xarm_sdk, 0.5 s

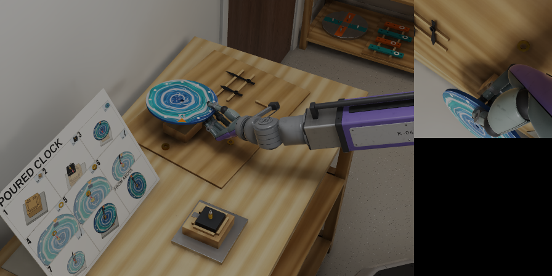R 742 -99 113, 86 -45 22, 16 -17 -97, 1, tips 16 41 122, 20 58 121, 4 55 123, -12 53 119, -27 57 107. Base. Camera 390 1247 1369, 18 -69 -70, -96 -27 1
arm.set_servo_cartesian([742.3, -98.8, 113.0, -77.2, -4.0, -118.5])
arm.set_gripper_position(7)
arm.move_thumb(16.0, 40.8, 121.8)
arm.move_index(20.3, 58.0, 121.4)
arm.move_middle(3.8, 55.3, 123.0)
arm.move_ring(-11.8, 53.4, 118.6)
arm.move_little(-27.4, 57.0, 107.5)
base.move(0.0, 0.0, 0.0)

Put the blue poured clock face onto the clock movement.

arm.set_servo_cartesian([734.9, -85.4, 114.1, -76.9, -3.8, -118.8])
arm.set_gripper_position(0)
arm.move_thumb(16.0, 62.8, 110.8)
arm.move_index(20.2, 51.2, 119.5)
arm.move_middle(4.6, 45.6, 118.5)
arm.move_ring(-11.7, 52.8, 118.4)
arm.move_little(-27.3, 56.8, 107.9)
base.move(0.1, 0.2, 0.0)
